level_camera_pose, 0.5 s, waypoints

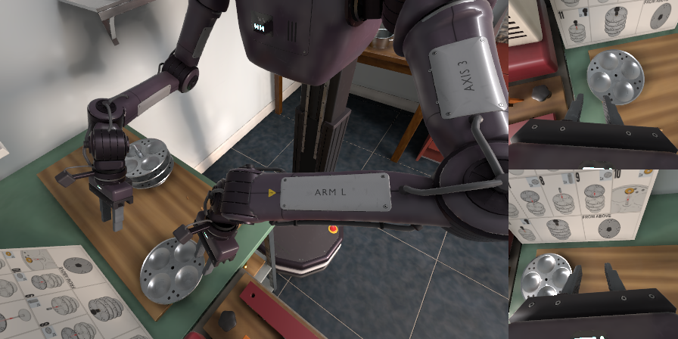R -411 521 285, -28 85 -45, -82 4 57, 42. L -168 555 189, -45 86 -26, -53 -2 85, 36. Base. Camera 1460, -7 77 63, 100 9 0
R397630321472585455418504557042 L458639297455586474447498585036 B500500500

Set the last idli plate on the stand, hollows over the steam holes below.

R409643309501585447409524535042 L455643296456584469427486566042 B500501501
